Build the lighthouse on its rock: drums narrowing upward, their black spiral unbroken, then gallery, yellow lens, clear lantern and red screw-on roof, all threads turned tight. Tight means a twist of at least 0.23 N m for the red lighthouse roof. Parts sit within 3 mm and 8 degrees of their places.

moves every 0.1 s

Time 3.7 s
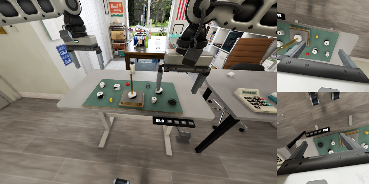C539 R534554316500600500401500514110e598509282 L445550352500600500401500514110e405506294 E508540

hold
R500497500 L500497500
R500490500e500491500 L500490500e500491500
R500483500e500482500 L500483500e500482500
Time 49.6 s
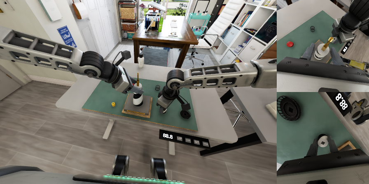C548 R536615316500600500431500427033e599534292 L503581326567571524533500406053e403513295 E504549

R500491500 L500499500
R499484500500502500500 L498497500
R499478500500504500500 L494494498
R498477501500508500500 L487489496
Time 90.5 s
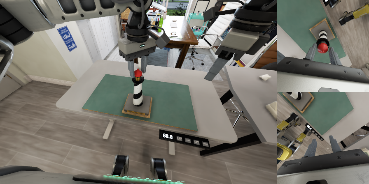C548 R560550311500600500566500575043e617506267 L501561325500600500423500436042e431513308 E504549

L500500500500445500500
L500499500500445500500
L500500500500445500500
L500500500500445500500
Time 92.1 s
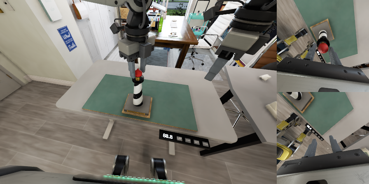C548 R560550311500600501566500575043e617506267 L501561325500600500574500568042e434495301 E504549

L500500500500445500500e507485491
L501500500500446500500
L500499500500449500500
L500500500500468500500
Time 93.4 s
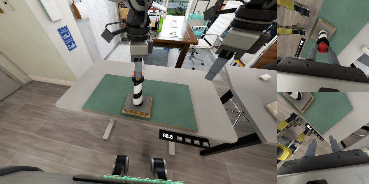C548 R560550311500600501566500575043e617505267 L501560325500600500492500600033e437488297 E504549

L500500499500523500500
L500500499500544500500
L500500499500553500500
L500500499500555500500
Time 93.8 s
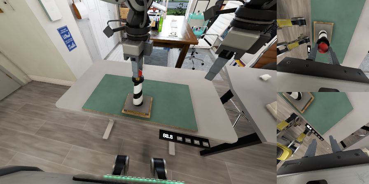C548 R560550311500600500566500575043e617505267 L501560325500600500544500590033e435492299 E504549

L500500499500556500500
L500500499500556500500
L500500499500555500500e497510505
L500500499500555500500
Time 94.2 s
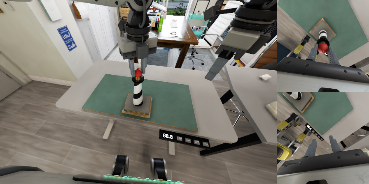C548 R560550311500600500566500575043e617505267 L501560325500600500592500538033e433497302 E504549

L500500499500556500500
L500500499500556500500
L500500499500555500500
L500500499500555500500
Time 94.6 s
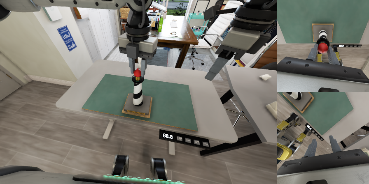C548 R560550311500600501566500575043e617505267 L501560325500600500586500450033e432503305 E504549

L500500499500556500500e499507503
L500500499500556500500
L500500499500555500500
L500500499500555500500
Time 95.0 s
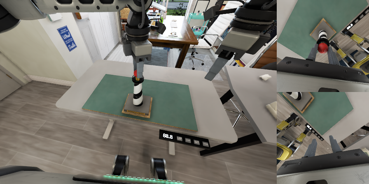C548 R560550311500600500566500575043e617505267 L501561325500600500521500402033e431506306 E504549

L500500499500555500500
L500500500500555500500
L500500500500555500500
L500500500500555500500e500506502
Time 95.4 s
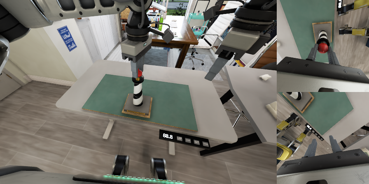C548 R560550311500600501566500575043e617505267 L501561325500600500452500413033e431511308 E504549

L500500500500555500500
L500500500500555500500
L500500500500555500500
L500500500500555500500
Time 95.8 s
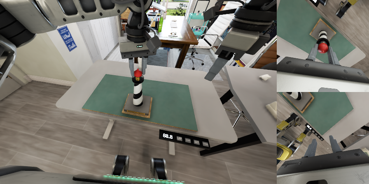C548 R560550311500600501566500575043e617506267 L501561325500600500403500476033e432514309 E504549

L500500500500555500500
L500500500500555500500e500504501
L500500500500555500500
L500500500500551500500
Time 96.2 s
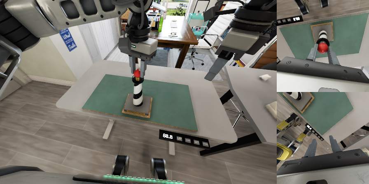C548 R560550311500600501566500575043e617506267 L501561325500600500416500555033e432517309 E504549

L500500500500532500500
L500500500500512500500
hold
hold
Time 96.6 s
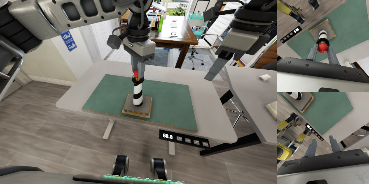C548 R560550311500600501566500575043e617506267 L501561325500600500444500583033e432518310 E504549

L500500500500500500510
L500500500500500500509
hold
hold
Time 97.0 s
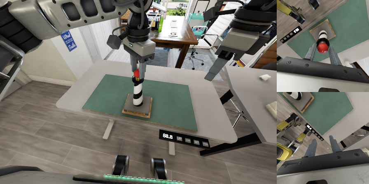C548 R560550311500600501566500575043e617506267 L501561325500600500444500583042e432518310 E504549

L500499500500496500500
L500499500500477500500
L500500500500457500500
L500501500500447500500
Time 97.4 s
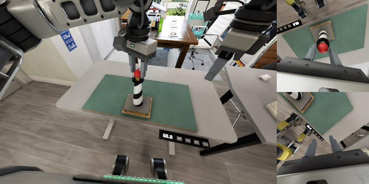C548 R560550311500600501566500575043e617506267 L501561325500600500426500567042e432517309 E504549

L500500500500445500500e497491497
L500500500500445500500
L500499500500445500500
L500500500500445500500
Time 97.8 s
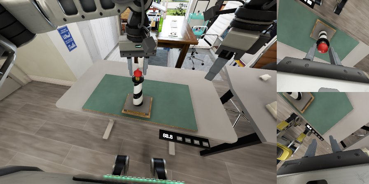C548 R560550311500600501566500575043e617505267 L501561325500600500402500482042e432514308 E504549

L500500500500445500500
L500500500500445500500
L500500500500445500500e499490497
L500500500500445500500
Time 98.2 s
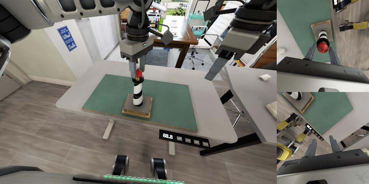C548 R560550311500600501566500575043e617505267 L501561325500600500446500416042e432511308 E504549

L500500500500445500500
L500500500500445500500
L500500499500446500500
L500500500501446500500e501489496
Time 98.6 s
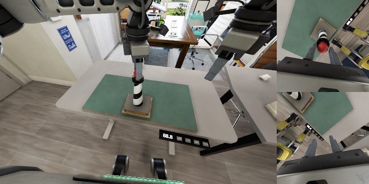C548 R560550311500600501566500575043e617506267 L501561325500600500525500403042e431507306 E504549

L500500500500445500500
L500499500500445500500
L500500500500445500500
L500500500500445500500e502487495
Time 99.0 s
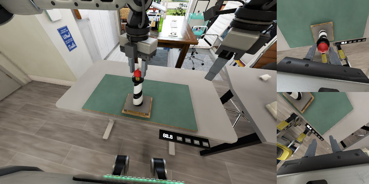C548 R560550311500600500566500575043e617506267 L501560325500600500583500444042e432503305 E504549

L500500500500445500500
L500500500500445500500
L500500500500445500500
L500500500500445500500
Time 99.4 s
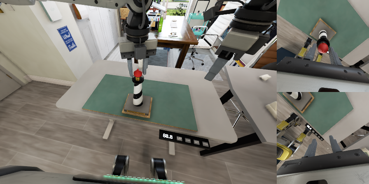C548 R560550311500600501566500575043e617506267 L501561325500600500595500533042e433498303 E504549

L500500499500445500500
L500500500500446500500e505486492
L500500500500446500500
L500499500500445500500
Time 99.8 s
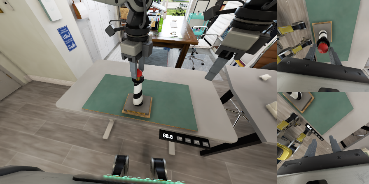C548 R560550311500600500566500575043e617505267 L501561325500600500541500591042e435492299 E504549

L500500500500449500500
L500500500500468500500
L500500500500488500500
L500500500
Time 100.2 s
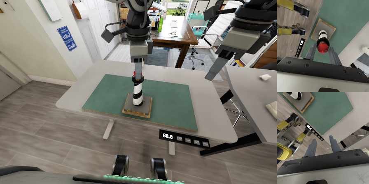C548 R560550311500600501566500575043e617505267 L501560325500600500492500600042e436488297 E504549

L500500500500500500492
hold
L500500500500501500492
hold
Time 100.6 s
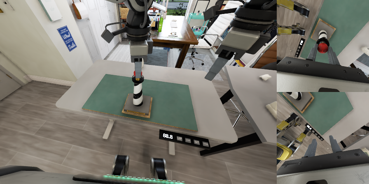C548 R560550311500600501566500575043e617505267 L501560325500600500492500600033e437488297 E504549

L500500500500504500492
L500500500500523500500
L500500499500543500500
L500500499500553500500
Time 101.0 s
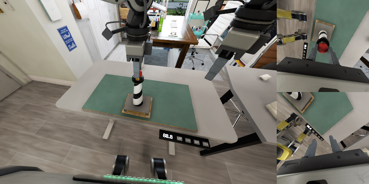C548 R560550311500600501566500575043e617505267 L501560325500600500516500599033e435491299 E504549

L500500499500555500500
L500500499500555500500
L500500499500555500500e497510506
L500500499500555500500
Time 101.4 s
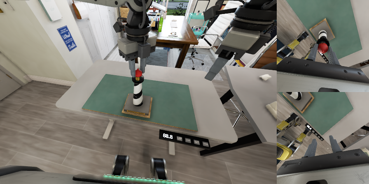C548 R560550311500600501566500575043e617505267 L501561325500600500588500547033e433497302 E504549

L500500499500555500500
L500500499500555500500
L500500499500555501500
L500500499500555501500
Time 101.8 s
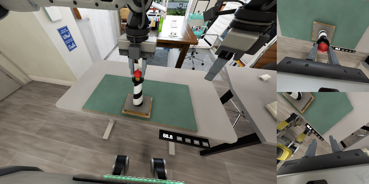C548 R560550311500600500566500575043e617506267 L501561325500600500595500468033e432502304 E504549

L500500499500555500500
L500500499500555500500e499508503
L499500499500555500500
L499500499500555500500
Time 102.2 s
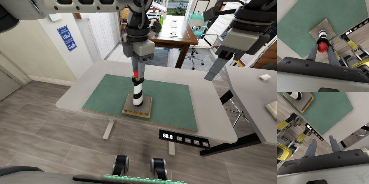C548 R560550311500600500566500575043e617506267 L501561325500600500541500409033e431506306 E504549

L499500499500555500500
L500500499500555500500
L500500500501555500500
L499500500501555500500e500504501
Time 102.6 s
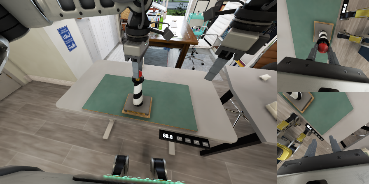C548 R560550311500600501566500575043e617506267 L501561325500600500461500408033e431511308 E504549

L499500500500555500500
L499500500500555500500
L500500500500555500500
L500500500500555500500
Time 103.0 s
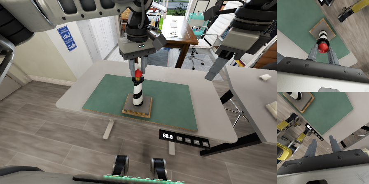C548 R560550311500600501566500575043e617506267 L501561325500600500406500466033e432513308 E504549

L500500500500555500500
L500500500500555499500
L500500500500555499500e500504501
L500500500500555500500
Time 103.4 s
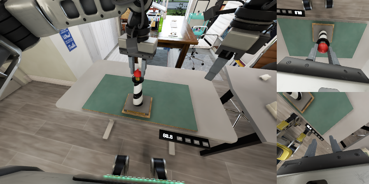C548 R560550311500600501566500575043e617505267 L501561325500600500411500546033e432516309 E504549

L500500500500551500500
L500500500500532499500
L500500500500512500500
hold
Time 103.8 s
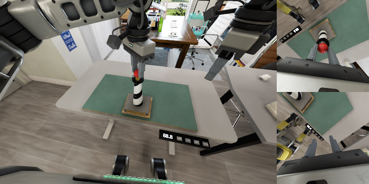C548 R560550311500600501566500575043e617506267 L501561325500600500443500582033e432518309 E504549

hold
L500500500500500500510
L500500500500500500509
hold
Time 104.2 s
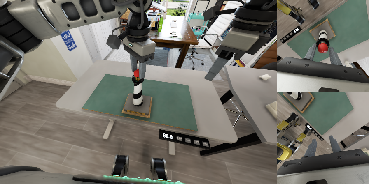C548 R560550311500600501566500575043e617506267 L501561325500600500444500583043e432518309 E504549

hold
L500500500500496500500
L500500500500477500500
L500500500500457500500
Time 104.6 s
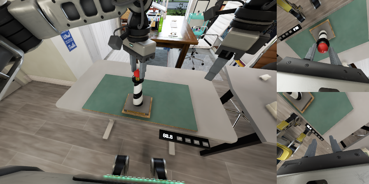C548 R560550311500600501566500575043e617506267 L501561325500600500438500579042e432518309 E504549

L500500500500447500500
L500500500500445500500e499492498
L500500500500445499500
L500500500500445499500
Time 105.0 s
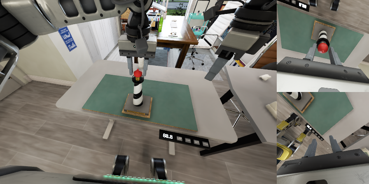C548 R560550311500600501566500575043e617506267 L501561325500600500400500503042e431515309 E504549

L500500500500445500500
L500499500500445500500e500492498
L500500500500445500500
L500500500500445500500
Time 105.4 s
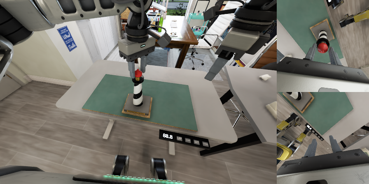C548 R560550311500600501566500575043e617506267 L501561325500600500430500428042e431512308 E504549

L500500500500445500500e500490497
L500500500500445500500
L500500500500445500500
L500500500500445500500
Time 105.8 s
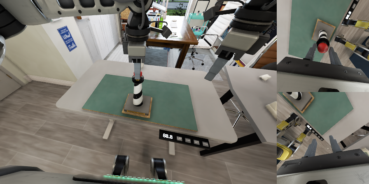C548 R560550311500600501566500575043e617506267 L501561325500600500505500400042e432508307 E504549

L500500500500445500500
L500500500500446500500e500490496
L500500500500446500500
L500500500500445500500
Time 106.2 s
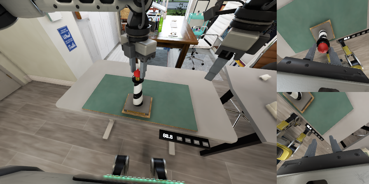C548 R560550311500600500566500575043e617506267 L501561325500600500576500435042e432504305 E504549

L500500500500445500500
L500500500500445500500e502486494
L500499499500445500500
L500500499500445500500
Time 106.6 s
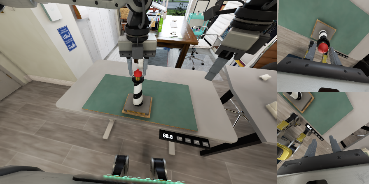C548 R560550311500600501566500575043e617506267 L501561325500600500599500513042e432499303 E504549

L500500500500445500500
L500500500500445500500
L500500500500445500500
L500500500500446500500
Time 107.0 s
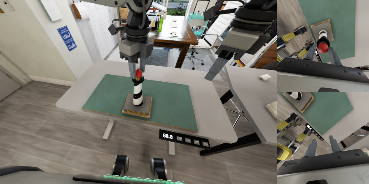C548 R560550311500600501566500575043e617506267 L501561325500600500558500581042e434494301 E504549

L500500500500446500500
L500500500500449500500e508485492
L500500500500468500500
L500499500500488500500
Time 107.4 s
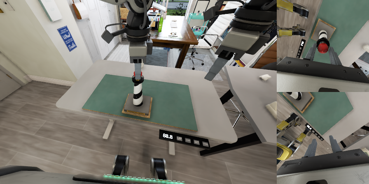C548 R560550311500600501566500575043e617506267 L501561325500600500497500600042e436489298 E504549

L500500500
L500500500500500500492
hold
hold
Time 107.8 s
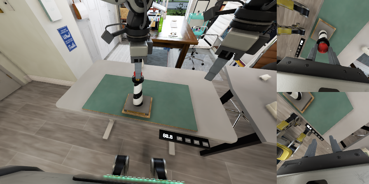C548 R560550311500600500566500575043e617506267 L501561325500600501492499600034e436489298 E504549

L500500500499501500492
hold
L500500500500500500492
L500500500500503500500
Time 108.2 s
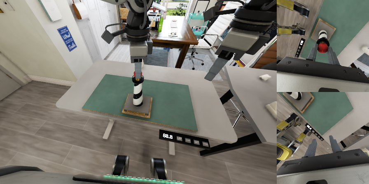C548 R560550311500600501566500575043e617506267 L501561325500600500493500600033e436489298 E504549

L500500499500521500500
L500500499500540500500
L500500499500549500500
L500500499500551500500
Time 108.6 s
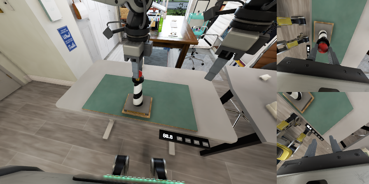C548 R560550311500600500566500575043e617506267 L501561325500600500540500592033e434493300 E504549

L500500499500551500500
L500500499500551500500
L500500499500551500500
L500500499500551500500
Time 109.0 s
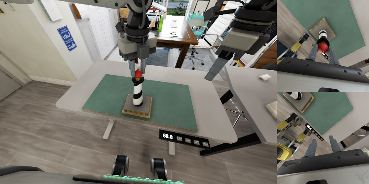C548 R560550311500600500566500575043e617506267 L501561325500600500592500539033e433498303 E504549

L500500499500551500500
L500500499500552500500e499508503
L500500499500552500500
L500500499500551500500
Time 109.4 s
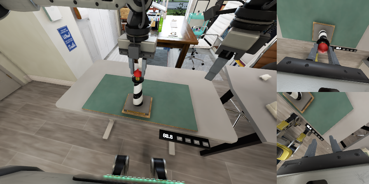C548 R560550311500600500566500575043e617505267 L501561325500600500593500464033e432502304 E504549

L500500499500551500500
L500500499500551500500
L500500499500551500500
L499500499500552500500
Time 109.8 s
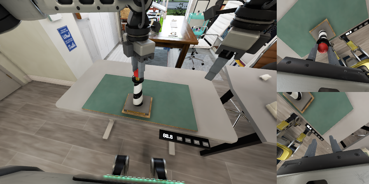C548 R560550311500600501566500575043e617505267 L501561325500600500552500415033e432507306 E504549

L499500499500552500500e499506502
L499500499500552500500
L499500500500552500500
L500500500500552500500
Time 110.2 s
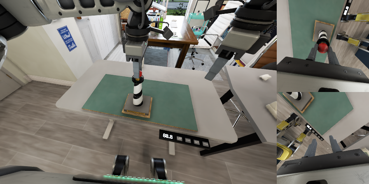C548 R560550311500600501566500575043e617505267 L501561325500600500470500405033e431510307 E504549

L500500500500551500500
L499500500500549500500
L499500500500540500500
L500500500500529500500e499501500
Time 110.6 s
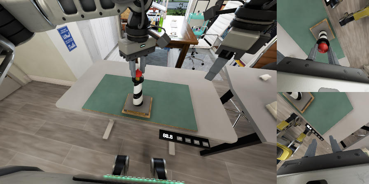C548 R560550311500600501566500575043e617505267 L501561325500600500417500445033e431513308 E504549

L500500500500517500500
L500500500500508500500
L500500500500504500500
hold
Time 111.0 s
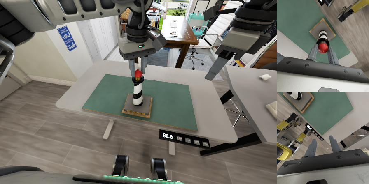C548 R560550311500600501566500575043e617505267 L501561325500600500409500458033e432513308 E504549

hold
L500500500500501500515
hold
hold
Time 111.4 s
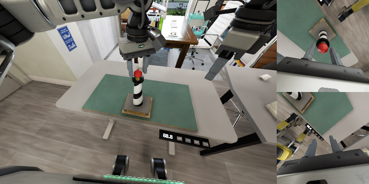C548 R560550311500600501566500575043e617505267 L501561325500600500409500458048e432513308 E504549

hold
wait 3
L500499500
L500496500
L500491500
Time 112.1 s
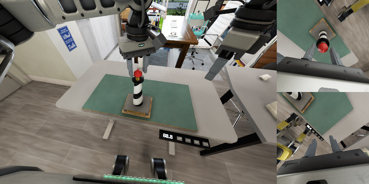C548 R560550311500600501566500575043e617505267 L501560325500600500409500459048e432513308 E504549

L496484500
L491477501
L481476504
L469481506
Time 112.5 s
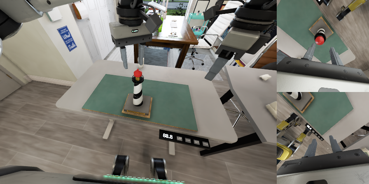C548 R560550311500600501566500575043e617505267 L497552326500600500409500459048e429509307 E504549

L458489508
L452496508
L452499509
L454500508e466505484
